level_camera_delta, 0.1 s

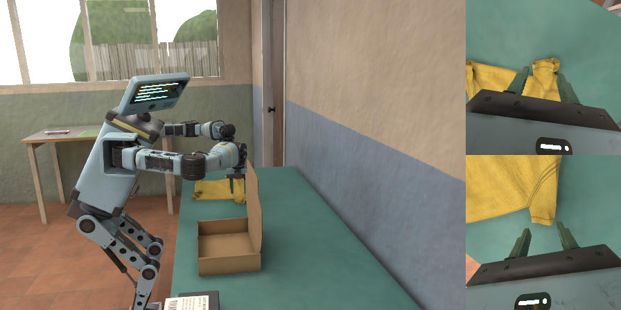R 7 630 1598, 0 100 0, 100 0 -6, 52. L -46 617 1983, 0 100 0, 98 0 22, 56. Base. Camera 693, -1 27 96, 100 3 0

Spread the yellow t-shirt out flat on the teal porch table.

R487479505500507500504 L483487489500517501502 B500500500
